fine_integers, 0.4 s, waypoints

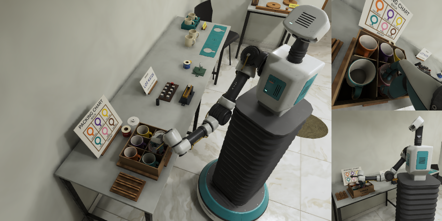R 546 -280 95, -3 4 -100, 8 -100 -4, 21, tips 16 29 124, 24 64 125, 6 65 124, -10 40 66, -21 39 60. Base. Camera 997 334 1227, -43 -53 -73, -78 62 1
54624,-27989,9455,-30955,-1179,378,2058,1561,2864,12436,2418,6371,12470,598,6474,12442,-1003,4014,6635,-2103,3871,5983,0,0,0

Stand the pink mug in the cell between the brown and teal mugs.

54722,-27977,15301,-31010,-1162,477,1888,1549,2899,12437,2402,6350,12464,620,6310,12443,-1012,4033,6553,-2072,3863,5984,-13,-16,-1
